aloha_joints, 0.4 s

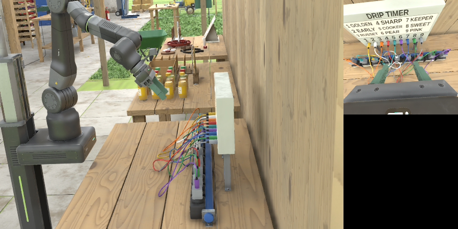R joints 26 20 89 27 38 -42, 550 -237 345, 64 -1 -77, -1 -100 0, 68. Torso joints 503. Base. Camera 717 -1882 794, -8 95 -31, 100 6 -7
[0.456, 0.344, 1.548, 0.469, 0.658, -0.734, 0.61, 0.503, 0.000, 0.000, 0.000]

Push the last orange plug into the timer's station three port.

[0.656, 0.273, 1.548, 0.568, 0.812, -0.935, 1.00, 0.503, 0.000, 0.000, 0.000]
